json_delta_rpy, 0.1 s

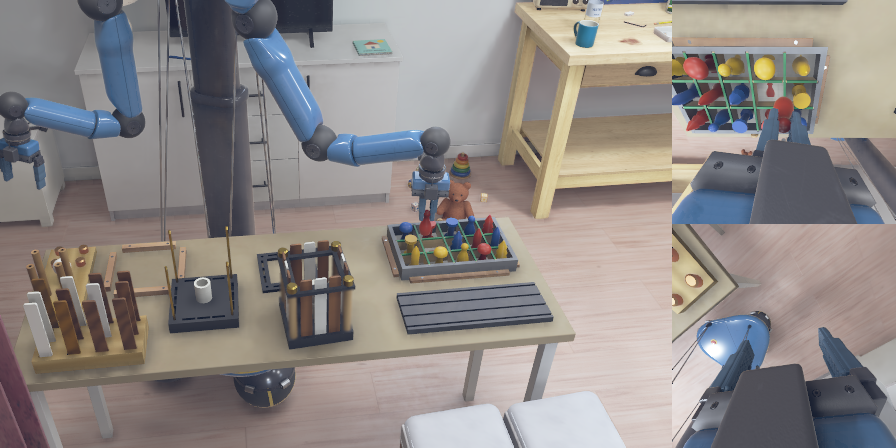R 311 -410 162, 8 -7 -99, 0 -100 7, 94. L 124 701 150, 0 0 -100, 24 -97 0, 18. Base. Camera 1649 875 1226, -78 -22 -59, -28 96 1

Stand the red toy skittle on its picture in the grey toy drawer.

{"left": {"position": {"x": -5.2, "y": 7.7, "z": -8.8}, "rotation": {"roll": -0.2, "pitch": -0.1, "yaw": 0.4}, "grip": 0.00}}
